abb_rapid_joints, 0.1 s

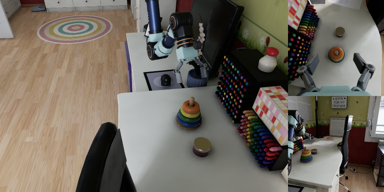R joints -13 14 129 -1 -106 0, 463 102 207, 60 13 -79, 21 -98 0, 96. Torso joints 211. Camera 1149 -179 705, -77 10 -63, 13 99 0
MoveAbsJ [-12.7,14.2,129.3,-0.6,-105.8,0.4], vmax, fine, tool0;
g_MoveTo 95.7;
Set_torso [210.9];

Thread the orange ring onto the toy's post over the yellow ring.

Stop;
